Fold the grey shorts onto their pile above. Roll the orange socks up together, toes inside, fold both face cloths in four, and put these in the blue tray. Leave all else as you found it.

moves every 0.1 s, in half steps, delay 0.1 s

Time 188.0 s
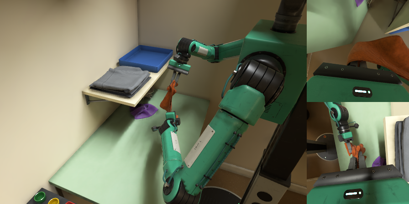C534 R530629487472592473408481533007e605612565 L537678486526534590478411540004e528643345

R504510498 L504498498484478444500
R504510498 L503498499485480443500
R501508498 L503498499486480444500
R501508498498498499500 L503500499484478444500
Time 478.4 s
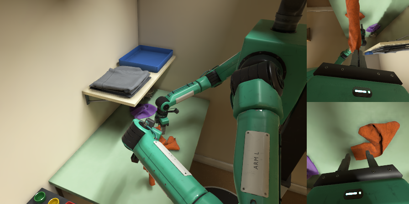C534 R519718496500600500536500407050e601640535 L504632408521555580412476540003e552605293

hold
hold
hold
hold
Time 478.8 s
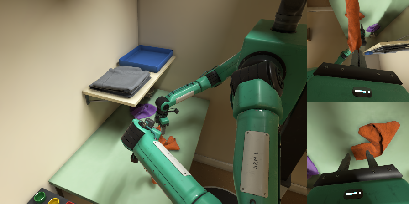C534 R519718495500600500536500407050e601640535 L503632408521555580412476540003e551605293

hold
hold
hold
hold
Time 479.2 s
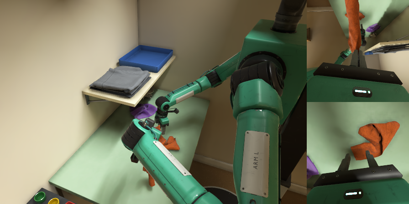C534 R519718495500600500536500407050e601640535 L503632408521555580412476540003e551605293

hold
hold
hold
hold
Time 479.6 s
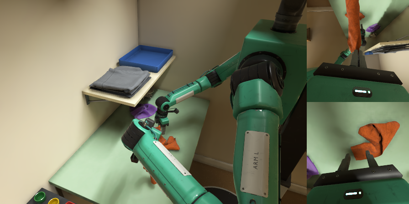C534 R519718495500600500536500407050e601640535 L503632408521555580412476540003e551605293

hold
hold
hold
hold
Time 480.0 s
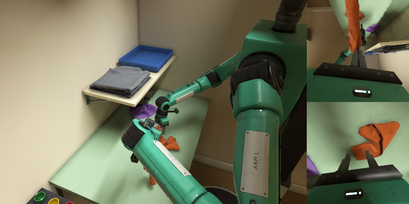C534 R519718495500600500536500407050e601640535 L503632408521555580412476540003e551605293

hold
hold
hold
hold
